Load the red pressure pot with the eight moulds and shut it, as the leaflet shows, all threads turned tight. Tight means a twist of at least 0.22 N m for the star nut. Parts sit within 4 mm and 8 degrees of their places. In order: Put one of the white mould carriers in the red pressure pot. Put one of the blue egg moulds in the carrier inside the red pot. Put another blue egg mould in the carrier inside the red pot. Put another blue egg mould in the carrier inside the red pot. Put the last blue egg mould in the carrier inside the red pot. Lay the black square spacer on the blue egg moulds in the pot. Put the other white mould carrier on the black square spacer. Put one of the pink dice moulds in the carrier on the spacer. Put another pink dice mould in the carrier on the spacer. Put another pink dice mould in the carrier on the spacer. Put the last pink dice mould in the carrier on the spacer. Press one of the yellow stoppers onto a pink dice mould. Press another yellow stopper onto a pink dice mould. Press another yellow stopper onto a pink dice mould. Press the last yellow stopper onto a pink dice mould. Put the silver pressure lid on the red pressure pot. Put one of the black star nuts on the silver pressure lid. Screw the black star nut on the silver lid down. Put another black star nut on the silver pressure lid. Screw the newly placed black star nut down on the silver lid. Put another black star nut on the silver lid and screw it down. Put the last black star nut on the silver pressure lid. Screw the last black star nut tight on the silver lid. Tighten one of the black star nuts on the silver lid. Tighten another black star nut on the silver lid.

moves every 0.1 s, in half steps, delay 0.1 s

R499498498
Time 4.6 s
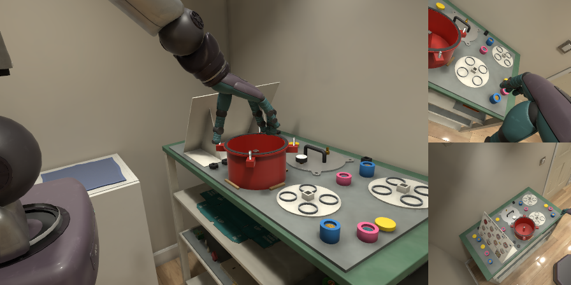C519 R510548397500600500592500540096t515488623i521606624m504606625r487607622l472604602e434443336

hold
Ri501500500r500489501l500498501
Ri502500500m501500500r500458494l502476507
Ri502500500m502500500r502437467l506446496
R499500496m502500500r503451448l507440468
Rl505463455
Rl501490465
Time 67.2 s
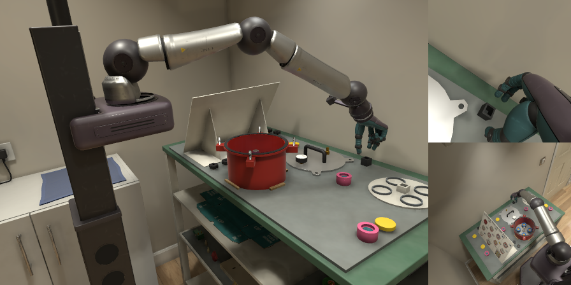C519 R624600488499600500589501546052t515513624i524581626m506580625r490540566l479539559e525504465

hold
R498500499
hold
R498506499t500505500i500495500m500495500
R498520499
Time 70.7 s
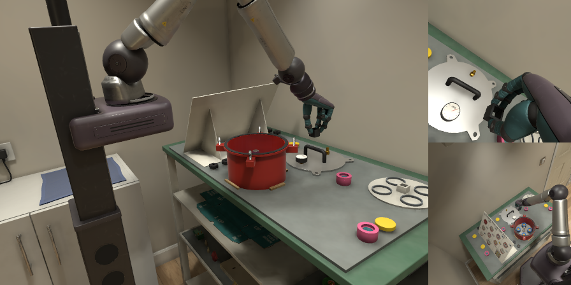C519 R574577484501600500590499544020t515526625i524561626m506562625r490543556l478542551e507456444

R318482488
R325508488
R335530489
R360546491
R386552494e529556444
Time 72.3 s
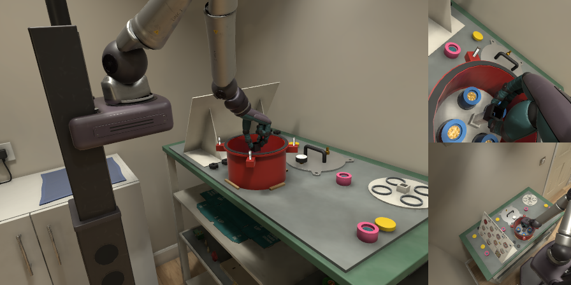C519 R528586482499600501590500544020t515526625i524561626m506563625r490543556l478542551e503460418

R498566499502498501500
R498570499e537586477
R498564499
R498548499
R498532499
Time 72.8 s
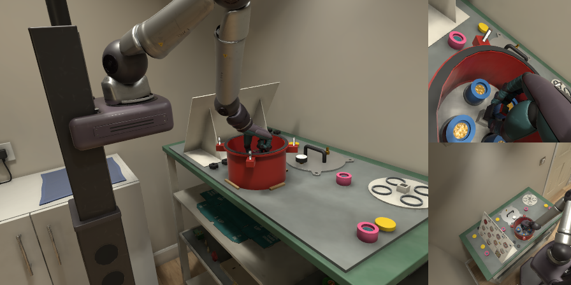C519 R528599482499600502589500545020t515526625i524561626m506562625r490543556l478542551e510474414

R496518499
hold
hold
hold
Rt501510498i499494498m500496499
R498500499500498500500t500503499i500498499m500499499
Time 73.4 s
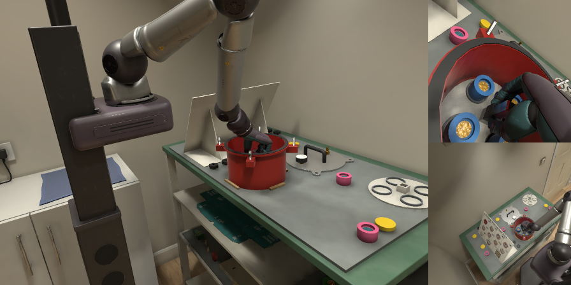C519 R528602482499600502589500545020t515526625i524561626m506562625r490543556l478542551e512479413

Rt500499500i500501500m500501500
R498494499t500497500i500503500m500503500
R501474496501504498500t500495500i500505500m500505500
R507446492501512498500t500490500i499514499m500511500r500498504l500498503
R522406478502522501500t500495500i499511499m500509500l500499503e446394509
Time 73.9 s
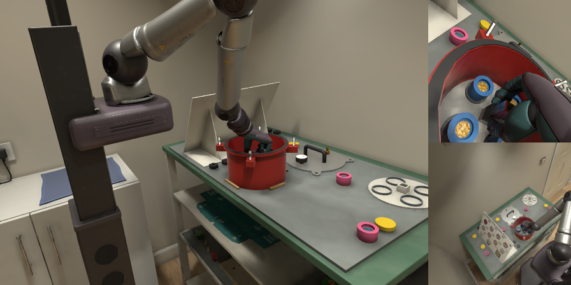C519 R528600481499600502589500545030t514522625i524566626m506567625r490543556l478542551e511478413

R539374465502530501500t500499500r500498507l501498505e416354518
R566362448504538501500i500501500r500500504l501499503e398342534
R588370439504544501500r500500504e399354551
R618400432504552501500r500500502l500500502e429396561
R640434429504556501500r500500502e470440566
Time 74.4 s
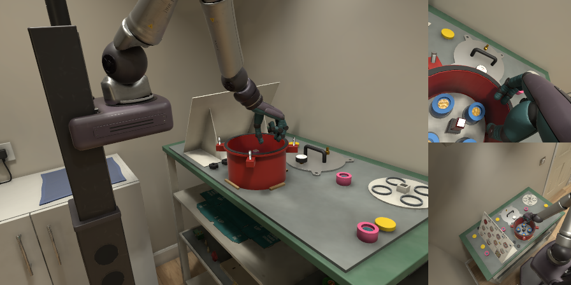C519 R539577473499600504597500523041t515519625i524575625m506575625r490541563l479540556e496453418

R654474429506562500500r500500502l500500502e517488563
R663506430507566498500l500500502e551524557
R662534432505570497500r500499501e576554551
R659552435505572497500e588576546
R656562436503572497500l501499501e593596537
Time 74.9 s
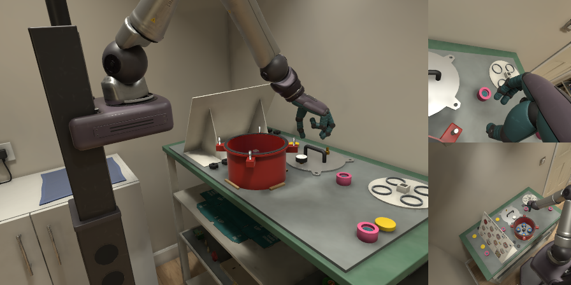C519 R571575459502600508598500479041t515519625i524575625m506575625r490540566l478540559e498449429

R653570439503572497500e592614527
R651574439503570497500
R649578440503566497500
R644578441503560497500
R639576443503554497500
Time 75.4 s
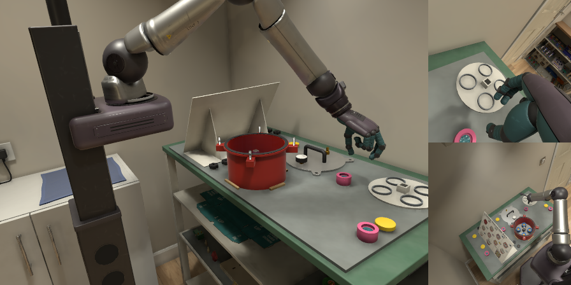C519 R603588447508599509577500437041t515519625i524575625m506575625r490540566l479539560e516471435

R623570448501546498500
R604560454501538498500
R568544466501526498500
hold
hold
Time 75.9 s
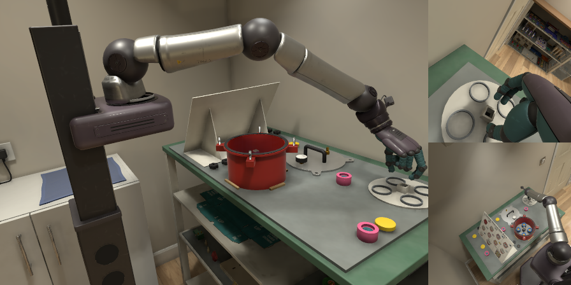C519 R626600438511599508557500418041t515519625i524575625m506575625r490540566l479539560e525503439

hold
R496502499
hold
R496506499t500506500i500495500m500495500
R496520499498502499500
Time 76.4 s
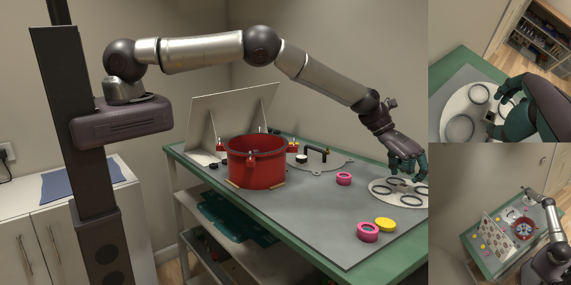C519 R626601438512599508556500417040t515519625i524575625m506575625r490540566l479539560e526507440

R496534499t500506500i500495500m500495500
R498546499t500505500i500495500m500495500
R498546499t500505500i500495500m500495500
R498534499500500500500t500505500i500495500m500495500
Rt500500499i500495500m500495500
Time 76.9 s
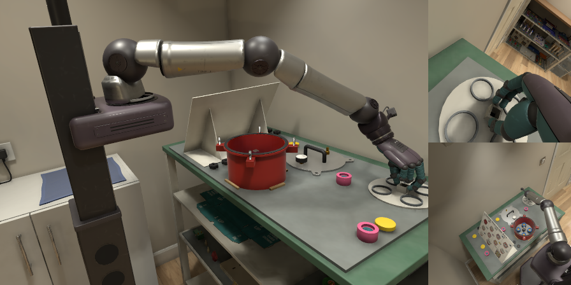C519 R626609437512599507556500417023t515528625i524565626m506565626r490540566l479539560e526515442

R496508501t500502500i500499500m500499500
Rt501509498i499497499m500497499r500500499l500500499
Rt502518495i499494498m500494497r500500497l500500497
Rt502523492i499490496m500490495l501500497
Rr500500497
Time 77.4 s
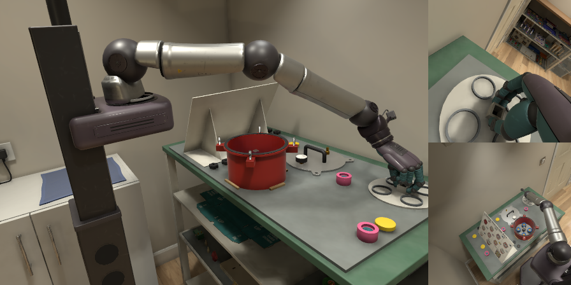C519 R626610437512599507556500417020t515529624i524564625m506565625r490540564l479539558e526515442

R498500499i498489497m499489496r500500497l501501497
Rr500500497
Rr500500497l500500498
R498498499r500500497l500500498
R496480501500496500500
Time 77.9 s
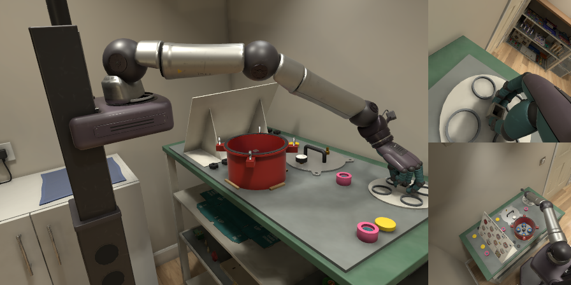C519 R626610437512599507556500417020t515529624i523564625m506564625r490540560l479539554e526516442

R491458503500490500500
R471430511500482500500r500501498l500501498
R444410522500476500500
R414400530500470500500
R388396539500462500500r499502499l500501499
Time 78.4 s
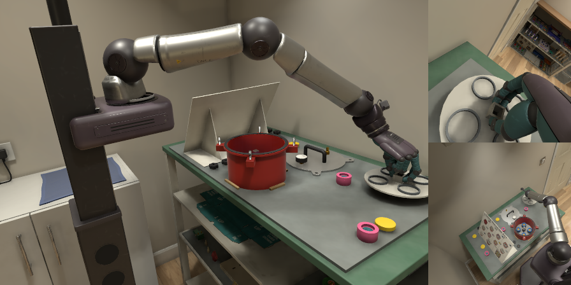C519 R622600440511599508563499423020t515530624i523564625m506564625r491540557l479540551e525502438

R369396545500454500500
R355398551499448502500
R349404555499442502500
R344410556501436503500
R341418559501432503500
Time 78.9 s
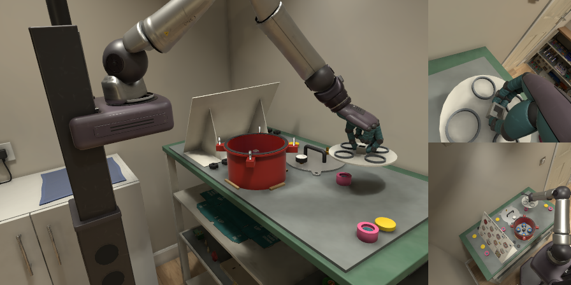C519 R596580449508599511585499447020t515530624i523564625m506564625r490542556l478541551e513467433

R339428560501428503500
R335440565501426503500
R334452567501426503500
R333466571502426501500
R332480575500428500500
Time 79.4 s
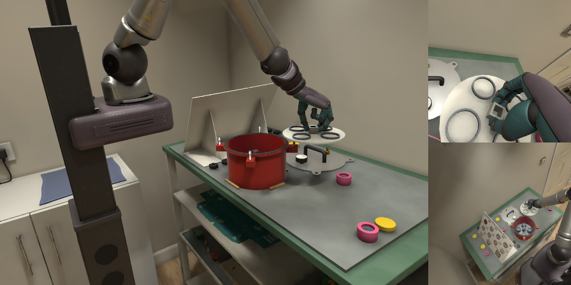C519 R564567461501599513600500493020t515530624i523564625m506564625r490542556l478541551e494446426

R337500578500430500500e451508418
R347522580500434500500e482534420
R367546576502442501500e517562423
R398562565503450499500
R432560551503462499500
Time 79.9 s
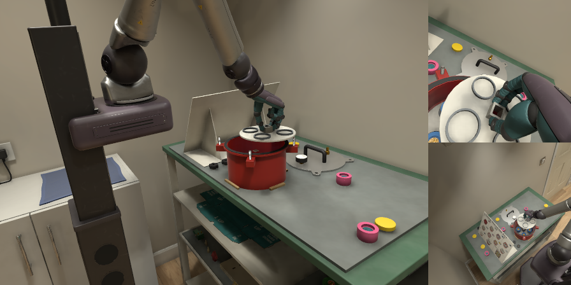C519 R534570476495599512593500537020t515530624i523564625m506564625r490542556l478541551e485447411

R463542530
hold
R492506504500496500500
hold
hold
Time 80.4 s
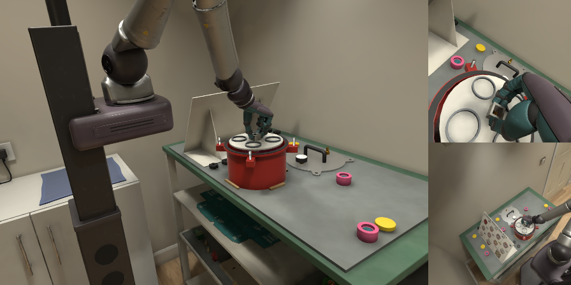C519 R527577481494599512587499549020t515530624i523564625m506564625r490542556l478541551e492458405

R500516500503500499500
R497534501503502499500t501521493r500501500
R497546501
R497548501503502499500
R498546499
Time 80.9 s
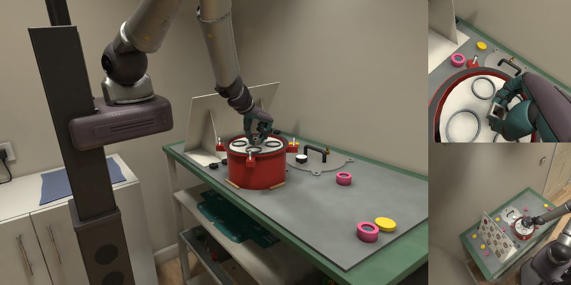C519 R527582481494599513587499549020t514530624i523564625m506564625r490543556l478541551e495464403

R498544499
R498546499501500498500
R498550499
R498544499
R498534499e513546487
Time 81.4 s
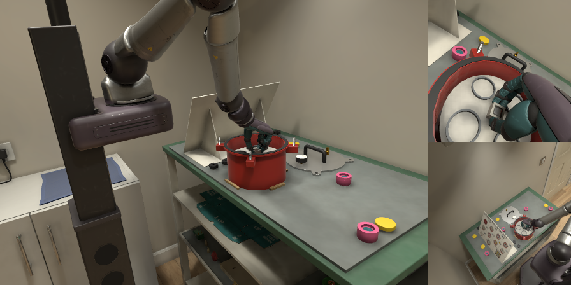C519 R527592481495599514587498549020t514530624i523564625m506564625r490543556l478541551e500476399

Re505528491
hold
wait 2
R498500499t501515496i499492498m500491497
R498500499500498500500t500505499i500497499m500497499
Rt500499500i500501500m500501500
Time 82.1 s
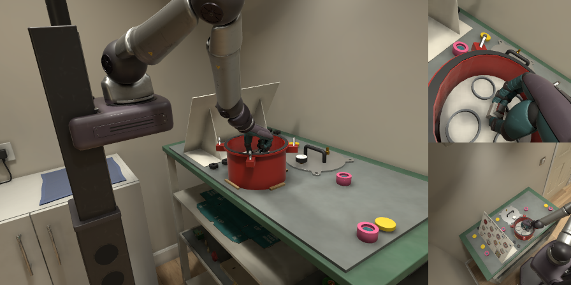C519 R527596481495599514587497549020t514530624i523564626m506564625r490543556l478541551e502482397

R498494499500496500500t500497500i500503500m500503500
R500474500498492499500t500495500i500505500m500505500
R509446499498486499500t500483500i500516500m500516500r500499502l500500503
R537410491496476499500t500484500i500516500m500516500r500498506l500499503
R569388483494468498500r500499504l501498506
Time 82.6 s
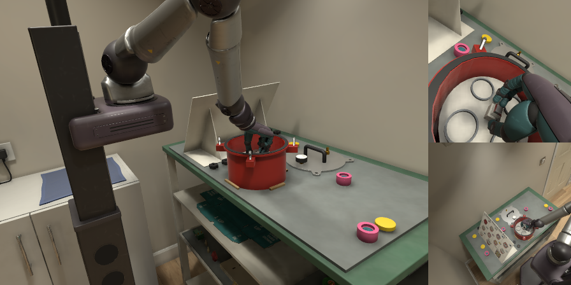C519 R528592481495599513585498552036t514522625i524572626m506572626r490543557l478541551e500477398

R609396471493458496500t501496500l500499504
R637424463493452496500r500500502l500500503
R655472453494448494500l500500502
R661514446494444494500r500500502
R657552441494444494500r500500502
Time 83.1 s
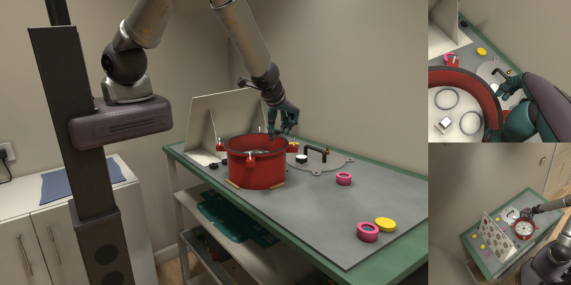C519 R549576476495600507568498574058t515510625i523583626m506584626r490541562l478540557e495458409

R649576438494444494500r500500502l501500501e585628505
R643592438494448492500r500500502
R635598442494452492500
R618592449496460492500r500499501
R594578458496468492500r500499501
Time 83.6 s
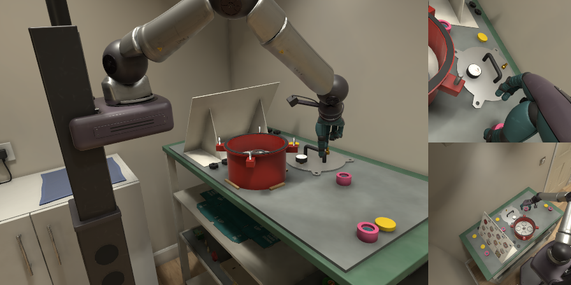C519 R580590464497600502535499593058t515510625i523583626m506584626r490541565l479540559e511483410

R560550472497480495500
Rl500499501
hold
hold
hold
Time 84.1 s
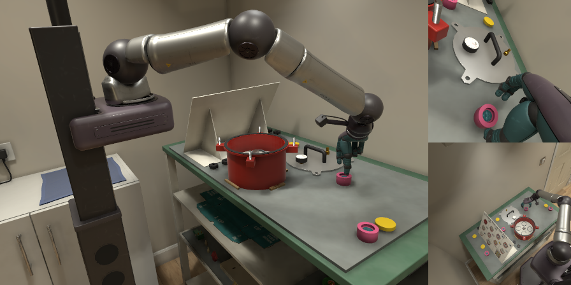C519 R592601458500600500521500598058t515510625i523583626m506584626r490540566l479539560e518500415

hold
R497514501t500505500i500495500m500495500
R497530501
R497546501i500495500m500494500
R499548502t500504500i500495500m500494500
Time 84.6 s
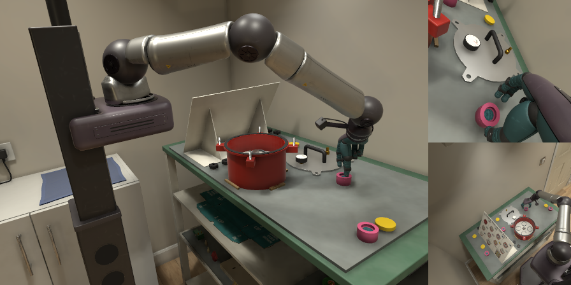C519 R592603458500600500521500598050t515514625i523579626m506579626r490540566l479539560e518502415

R499538502t500504500i500495500m500494500
R497522501t500504500i500495500m500494500
Rt500504500i500494500m500494500
Rt500499500i500494500m500499500
Rt500503499i500499499m500498499
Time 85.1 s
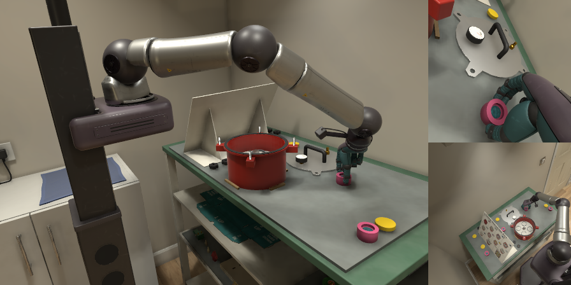C519 R593609458500600500521500598040t515517625i524572626m506572626r490540566l479539560e519507416

Rt500508498i500498499m500496498r500500498l500501498
R498500499t501513498i500496499m500494498r500500497l501500497
Rt501511499m500495499r500500497l501500497
Ri499495499r500500497l501501497
Rr500500497l501500497
R496488501500496500500m500494498r500500497l500500498
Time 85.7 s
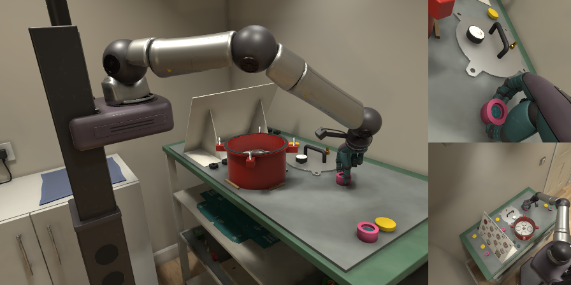C519 R593609458500600500522500598038t515519624i524572625m506572625r490540563l479539556e519507416

R492464499500486500500r500500497l500500498
R480434497500474500500
R459404497500464500500r500501497l500501498
R432386496500454500500
R408376499500444500500t501512498l500501498
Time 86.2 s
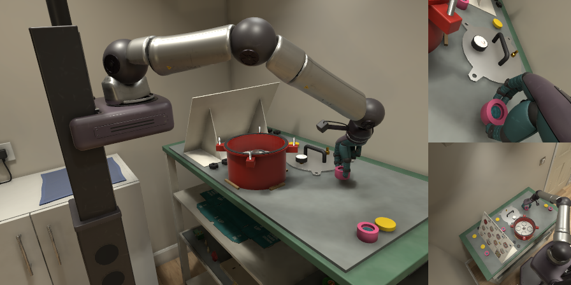C519 R589599458500600500508500600038t515518625i524572625m506571625r490540558l479540553e517498414

R387376503500436500500r499501499l500501499
R373382508500432500500
R360400516499430502500r500502499l500501499
R351422528499428502500
R345450541499430502500
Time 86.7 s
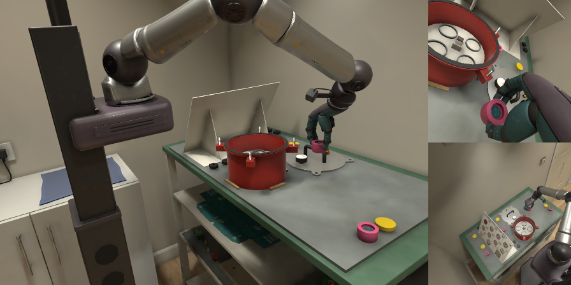C519 R569578459501600500469500595038t515519624i524572625m506571625r490542556l478541551e510480410

R346478552499432502500
R350504558499438502500
R360530559499442502500
R376546556501452503500
R396554547502460501500
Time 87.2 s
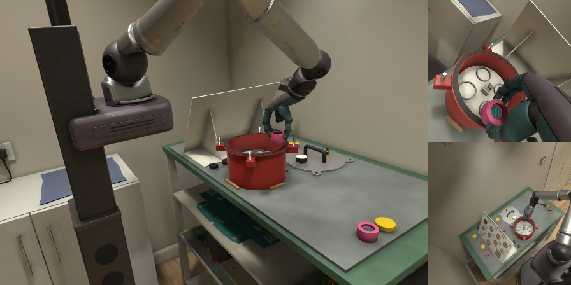C519 R540574468501600500431501572038t515519624i524572625m506571625r490543556l478542551e505468412

R422546533502472501500
R454530518
hold
hold
R496500501
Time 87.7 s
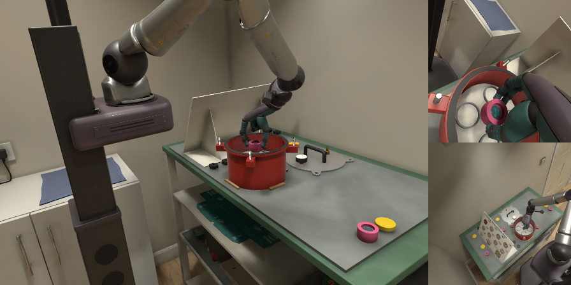C519 R526582475500600500418500557038t515519624i524572625m506571625r490543556l478542551e508470415

hold
R497500497
R492508478
R486522460
R485542457
R486558466
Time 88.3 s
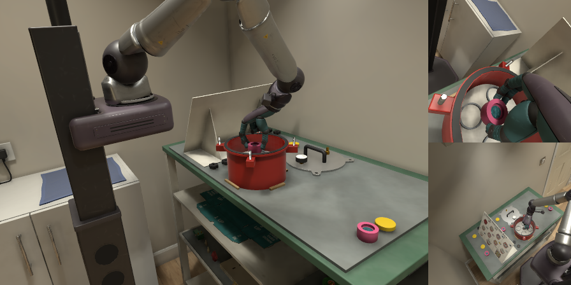C519 R525585471500600500418500557038t515519624i524572625m506571625r490543556l478542551e507471412

R491556482
R494542492
R496524499
hold
hold
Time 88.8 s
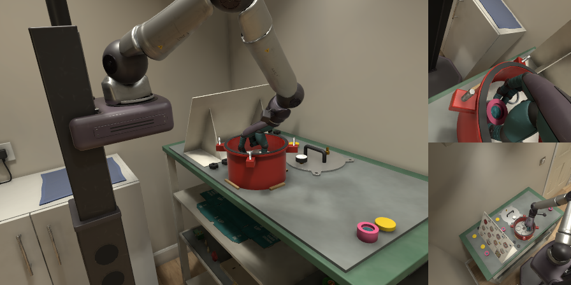C519 R523593468500600501418500557038t515519624i524572625m506571625r490543556l478542551e509477411

R498500499
hold
hold
R498498499500498500500t500506499i500497499m500497499
Rt500499500i500499500m500499500
Rt500498500i500502500m500502500
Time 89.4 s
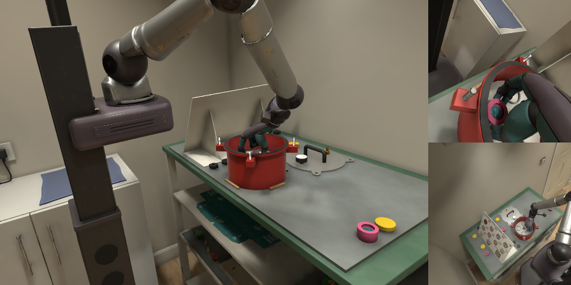C519 R523594468500600500418500557039t515518624i524572625m506572625r490543556l478542551e509477411

R497494501t500496500i500505500m500504500
R499474504498506499500t500491500i500511500m500512500r500499502l500499501
R500450513498514499500t500493500r500497503l501498505
R509424541500524500500t500497500r500498506l500499504
R518410578500532500500m500502500r500499504l501498504
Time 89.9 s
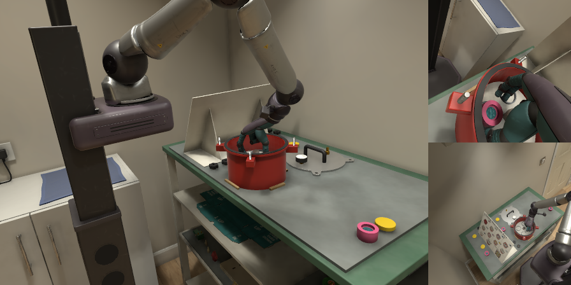C519 R524589469500600500420500560058t515509625i524582625m507583625r490541559l478540553e508475411

R532408614500540500500l500499504
R542416640500546500500r500500502l501499504
R549434656500552500500l500500503
R556456660502554501500r500500502
R560486661503556499500r500500502
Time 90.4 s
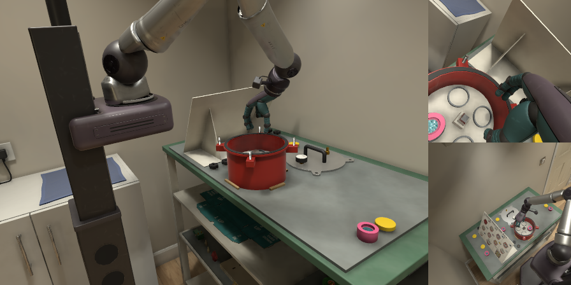C519 R532573493500600499441501581058t515510625i524583625m507584625r490540563l479539559e507465420

R560516655503554499500r500500502
R554552642501554498500r500500502
R543580624501550498500
R525602603501548498500
R506614582501542498500
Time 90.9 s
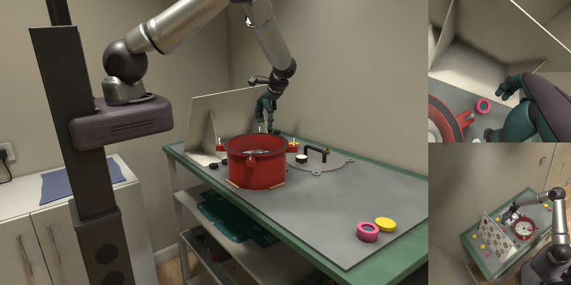C519 R543580522499600499474500596058t515510625i524583625m507584625r490540566l478539559e516470439

R491614560501536498500
R482604542501528498500
R484572524501518498500
R488540511
hold
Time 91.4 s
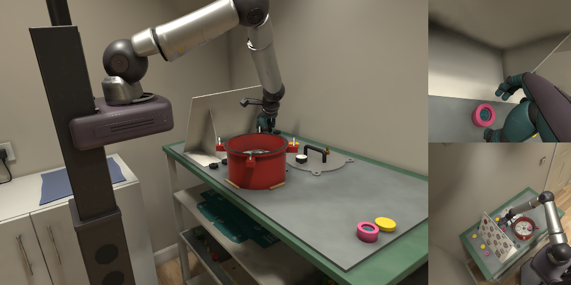C519 R541599533500600500494500600058t515510625i524583625m507584625r490540566l478539559e522483450

hold
hold
hold
hold
R499514497t500505500i500495500m500495500
R499530496
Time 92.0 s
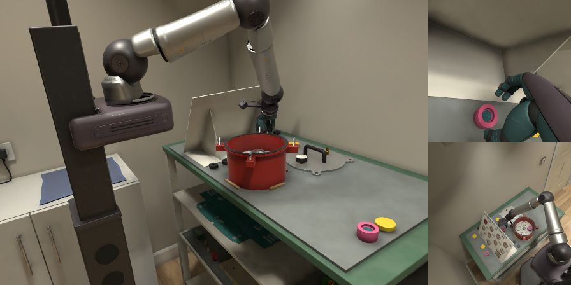C519 R541601533500600500495500600058t515510625i524583625m507584625r490540566l478539559e522484451

R499544496i500495500m500495500
R501548498t500504500i500495500m500495500
R501538498t500504500i500495500m500495500
R498524499t500504500i500495500m500495500
Rt500504500i500495500m500495500
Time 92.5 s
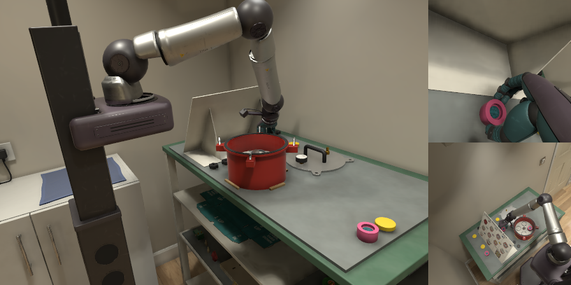C519 R541609533500600500495500600042t515517625i524574625m506575625r490540566l478539559e524491451

Rt500499500i500499500m500495500
Rt500501500m500499500
Rt500506499i499498500m500498499r500500499
Rt501511498i499496499m500497498r500500497l501500498
Rt501509499m500497499
Rt500509499i500495499m500496499r500500497l501501497
Rt500508499r500500497
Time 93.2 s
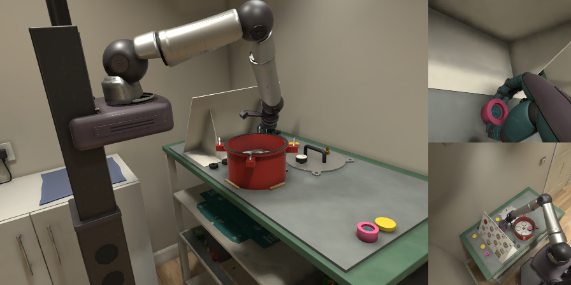C519 R541610533500600500495500600038t515519624i523573625m506572625r491540563l479539557e525492451

R496486501500502500500l500500498
R491466501500504500500r500500497l500500498
R478430501500508500500
R461394497500512500500t501509498r499500497l500501498
R442368483500514500500r499501498l500501498
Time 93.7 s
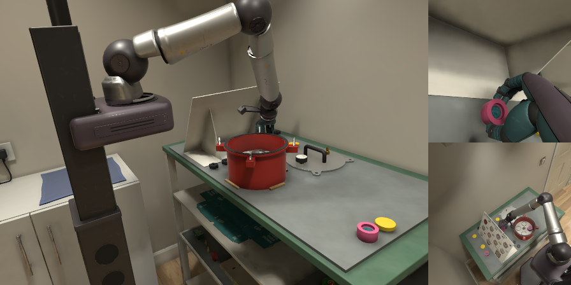C519 R539603533500600500498500600038t515519624i524573625m507572625r491540559l479540554e523488451

R429356461500516500500t501510498m500495499r500501498l500501498
R426364431500518500500t501511499i499494500l500501498
R432380399500520500500t501512498i499494499m499494498r500501499
R442412371500520500500l500501499
R454446348499520502500r499501499
